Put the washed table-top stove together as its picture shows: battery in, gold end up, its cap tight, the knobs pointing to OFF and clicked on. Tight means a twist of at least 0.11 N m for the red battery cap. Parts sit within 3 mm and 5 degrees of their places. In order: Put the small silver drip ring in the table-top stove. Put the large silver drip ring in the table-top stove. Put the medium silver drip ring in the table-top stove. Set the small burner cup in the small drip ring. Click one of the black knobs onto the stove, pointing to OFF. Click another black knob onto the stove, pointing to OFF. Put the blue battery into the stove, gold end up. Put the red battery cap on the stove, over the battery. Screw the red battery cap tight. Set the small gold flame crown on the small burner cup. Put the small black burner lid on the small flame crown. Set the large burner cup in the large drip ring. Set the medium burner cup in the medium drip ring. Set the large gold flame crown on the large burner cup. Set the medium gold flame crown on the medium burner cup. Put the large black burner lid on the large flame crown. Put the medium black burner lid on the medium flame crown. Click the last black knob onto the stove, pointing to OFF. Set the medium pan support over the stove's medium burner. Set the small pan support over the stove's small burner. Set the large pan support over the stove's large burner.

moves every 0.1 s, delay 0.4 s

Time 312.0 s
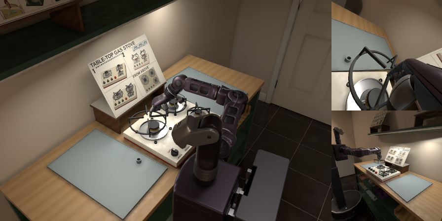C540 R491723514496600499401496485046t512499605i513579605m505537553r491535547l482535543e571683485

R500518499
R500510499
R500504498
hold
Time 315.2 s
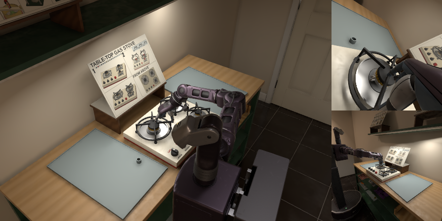C540 R495741521496600499401496486050t512496605i512581605m505537553r491534547l482535543e570684486

Rm500500504r500501503l500500502
Rm500500504r500501503l500500501
R499494499l500500501
R500486498t500501500i500499500r500500502l501499502
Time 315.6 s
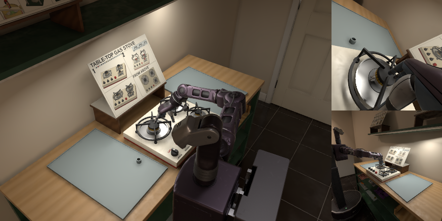C540 R495741521495600499401495486058t512491604i512588604m505537558r491533551l482534547e570684486

R503477492t500513500i500489500
R506470484501500499500i500489500
R510468473t500512500l500500501
R514469462500500499500t500511500i500492499
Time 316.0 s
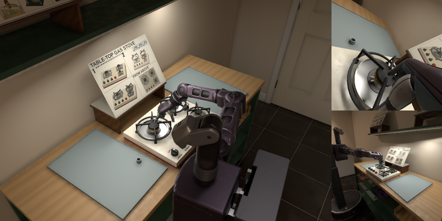C540 R495739521495600499401495486056t513493604i513585605m505537562r491534554l482533548e570684486

R517470456t500506500i500496500
R518472454499500498500t500505500i500495500
R517473454499500498500t500501500
R516473456t501509499i501489499m500500499r500500499l501500499e519509483
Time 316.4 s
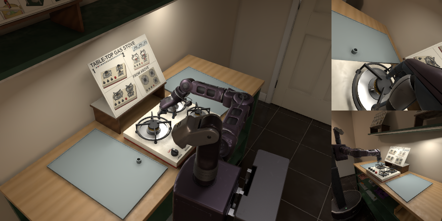C540 R499726513496600501401496486037t513506604i513573605m505537562r492534555l482533550e577683482

R513478464499500499500t500499500i500499500m500499500r500500501l501500500e513505488
R509485475t501513498i501487498m500500499r500500499l500500499e510495491
R504492486499499499500t499498500i499503500m500500501r500500501l500500501e506493495
Rt500498500
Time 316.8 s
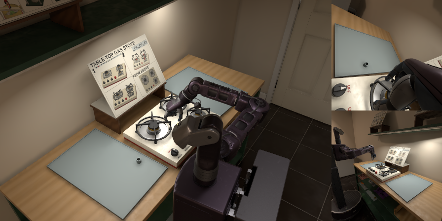C540 R507714493498600501401498487028t513511605i513568605m505537562r492534555l482533550e589683474

hold
R499500499
hold
hold
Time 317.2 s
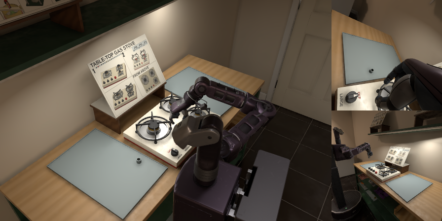C540 R511708484499600501401499486018t513518604i513561605m505537562r492534555l482533550e594683470

hold
hold
hold
hold
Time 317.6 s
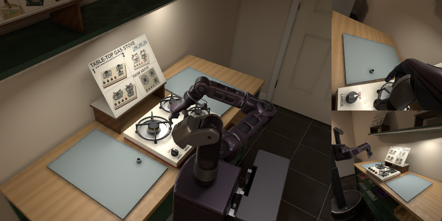C540 R511708484499600500401499486025t513513604i512565605m505537563r492534556l482533550e594683470

hold
hold
hold
hold
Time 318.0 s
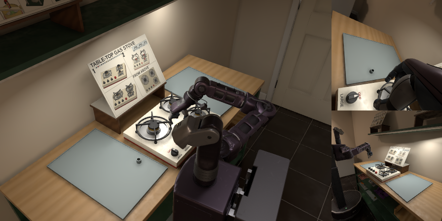C540 R511708484499600500401499486025t513513604i512565605m505537563r492534556l482533550e594683470

done
